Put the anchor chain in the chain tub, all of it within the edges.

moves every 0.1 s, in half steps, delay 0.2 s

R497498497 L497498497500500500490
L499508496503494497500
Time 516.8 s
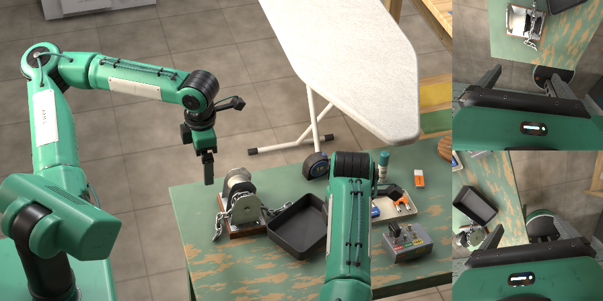C543 R550800498500600500524500403110e533758407 L477804560500600499524500403110e389755591

L502524490504486493482
L503540486505478490500
L505554485508472488483
L503562483512468486500
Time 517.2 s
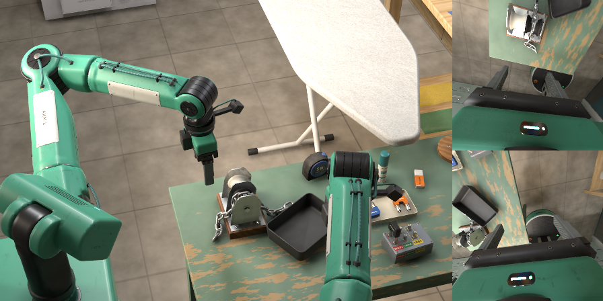C543 R550800498500600499524499403110e533758407 L477808559503600502531501405082e389757592

L505564482510466485483
L505562482510466485500
L506562483510466485490
L505560485509466486500
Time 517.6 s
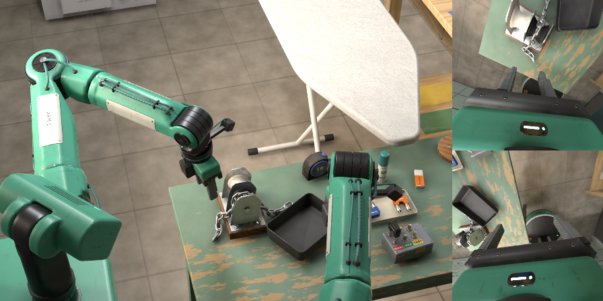C543 R550800498500600499524499403110e533758407 L479822556511599511553503415048e390761593

L505562485509466486500
L505562487510468485500
L506562489510468485500
L503552492506478489500
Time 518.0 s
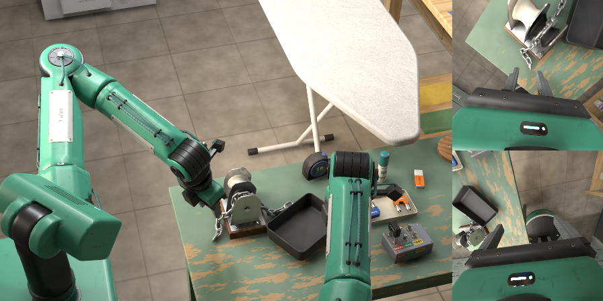C543 R550800498500600499524499403110e533758407 L480836553517596522574503432038e397758593

L502536496
L500520497
L499508499
hold
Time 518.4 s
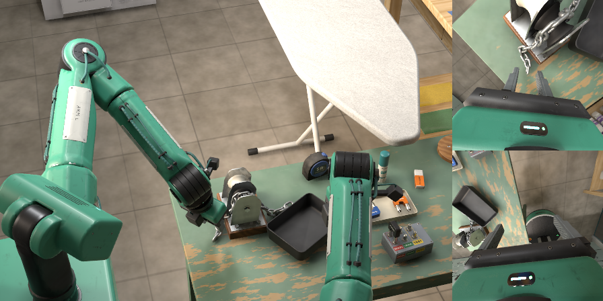C543 R550800498500600499524499403110e533758407 L481846552519594528582501442038e408755593

L499500499
hold
L499498499
hold
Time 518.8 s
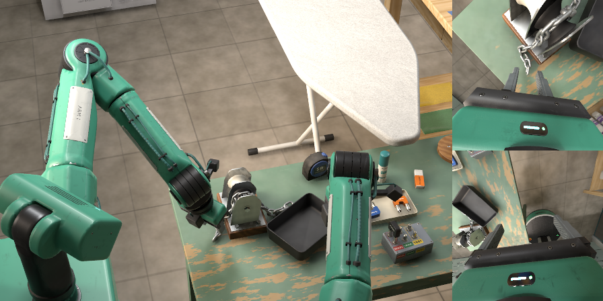C543 R550800498500600499524499403110e533758407 L481847552519594528582500442038e409755594

hold
hold
L497496497
hold
L497496497
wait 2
L500508500
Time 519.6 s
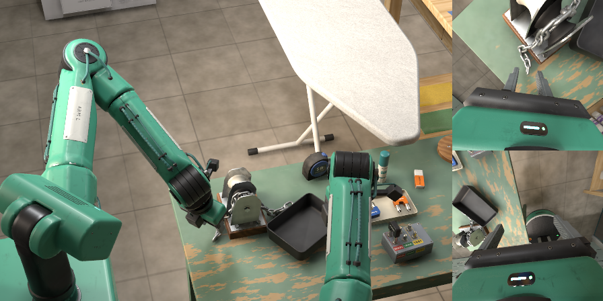C543 R550800498500600499524499403110e533758407 L481847552519594528582500442038e409755594

L500520503
L501534504501498499500
L503542506
L503538506499500499500
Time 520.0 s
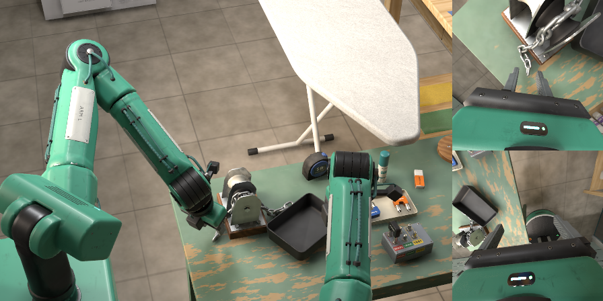C543 R550800498500600499524499403110e533758407 L481850553520594528582500442038e410755594

L501530504
L500520503
L499512501
R500498497
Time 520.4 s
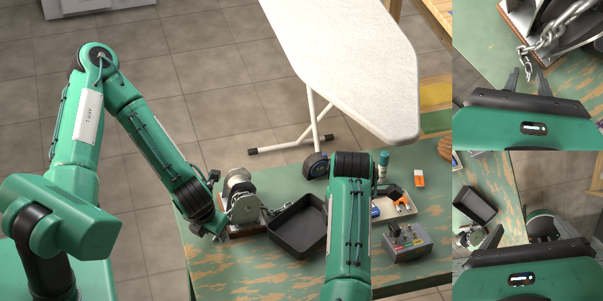C543 R550800498500600499524499403110e533758407 L482859554520594528582499443038e414758594

hold
L500498497500500500462
hold
hold
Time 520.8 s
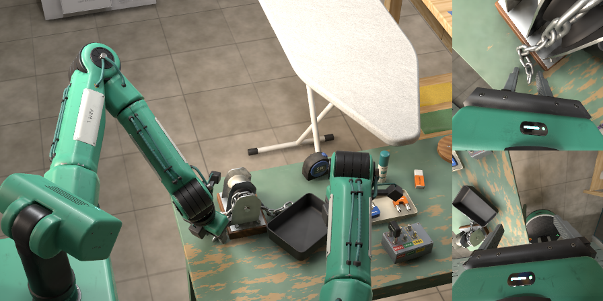C543 R550800498500600499524499403110e533758408 L482860555520594528582499443038e415758594

hold
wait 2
L494480500
L493458501503500500500
L491428503
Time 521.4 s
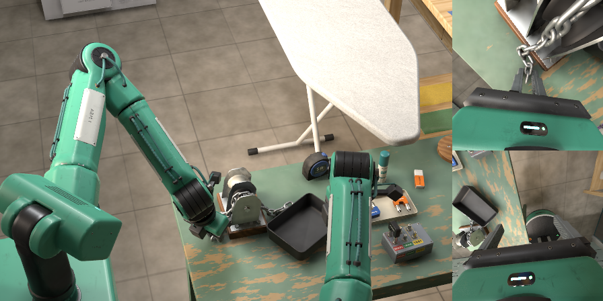C543 R550800498500600499524499403110e533758408 L482860554520594528582499443019e415758594

L493404504
L497394506
L504390510
L515392513
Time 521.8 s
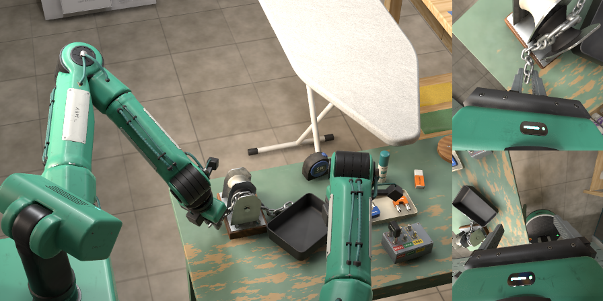C543 R550800498500600499524499403110e533758408 L481846555520594528582500443019e404758594

L526394517500498500500
L538398517
L546402520
L556410522
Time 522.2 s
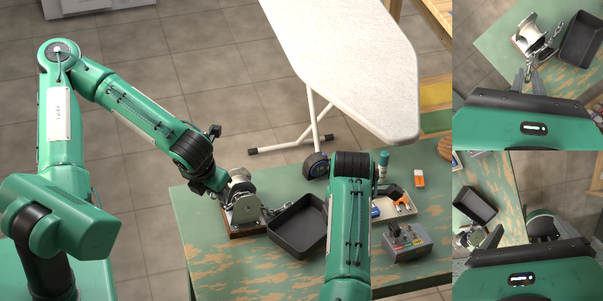C543 R550800498500600499524499403110e533758408 L484823558520594528582500443019e397752592

L563416523
L566416524
L564414522
L557410520
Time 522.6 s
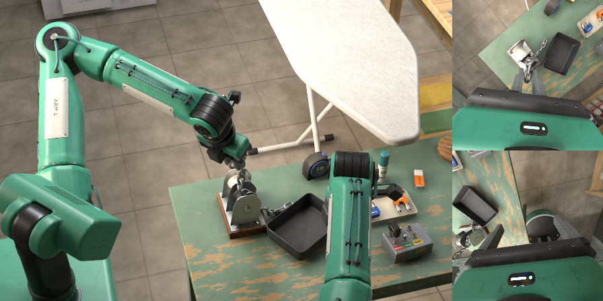C543 R550800498500600499524499403110e533758408 L497804564519594528582500443019e402737586

L550404519e535462476
L543398514
L534396510
L521392505
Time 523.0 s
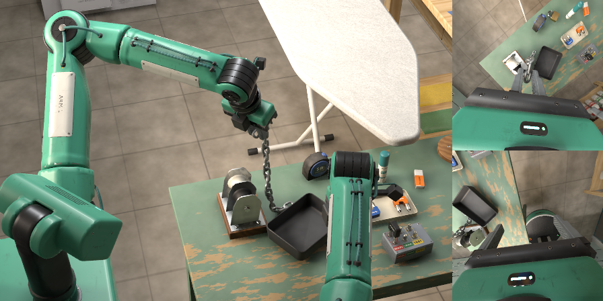C543 R550800498500600499524499403110e533758408 L510785569519594528582500443019e410726580

L513398502
L504420499
L500446497
L499472499
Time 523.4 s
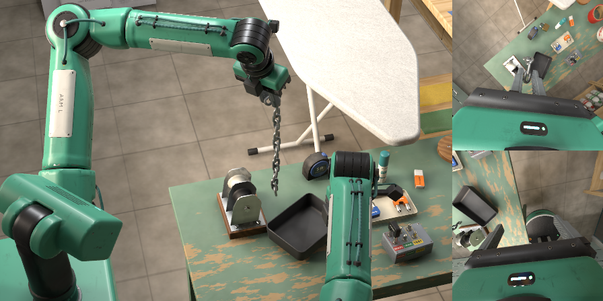C543 R550800498500600499524499403110e533758408 L516763571520594528582500443019e414718574

hold
hold
hold
hold
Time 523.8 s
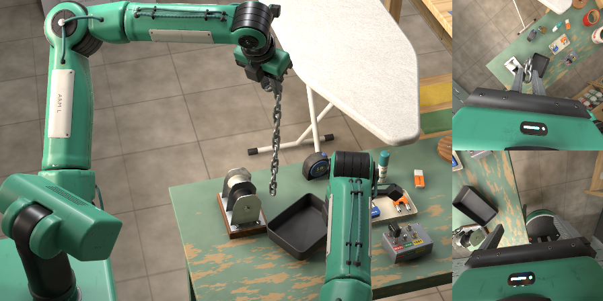C543 R550800498500600499524499403110e533758408 L516756571520594528582500443019e414716572

hold
hold
hold
hold
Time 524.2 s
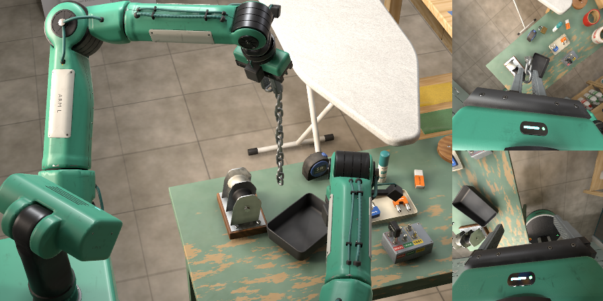C543 R550800498500600499524499403110e533758408 L516756571520594528582500443019e414716572

hold
hold
hold
hold
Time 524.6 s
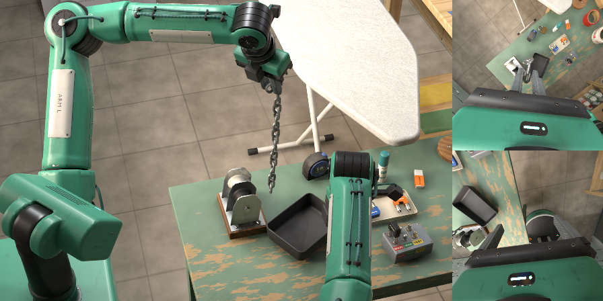C543 R550800498500600499524499403110e533758408 L516756571520594528582500443019e414716572

hold
hold
hold
hold
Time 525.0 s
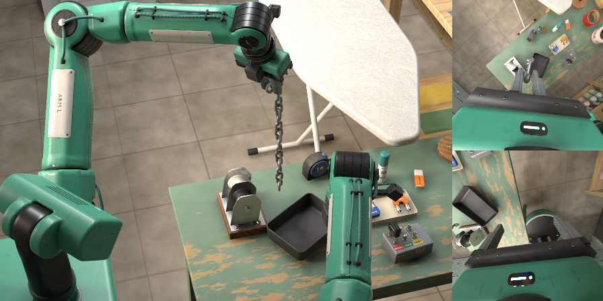C543 R550800498500600499524499403110e533758408 L516756571520594528582500443019e414716572

hold
hold
hold
hold
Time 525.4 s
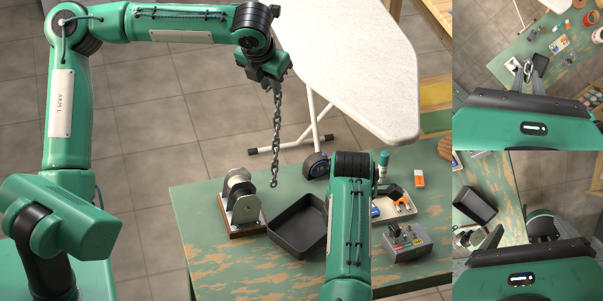C543 R550800498500600499524499403110e533758408 L516756571520594528582500443019e414716572

hold
hold
hold
hold
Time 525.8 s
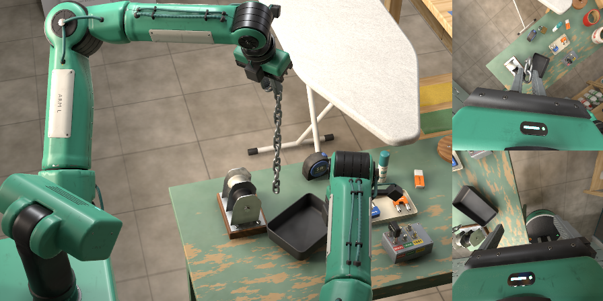C543 R550800498500600499524499403110e533758408 L516756571520594528582500443019e414716572

hold
hold
hold
hold
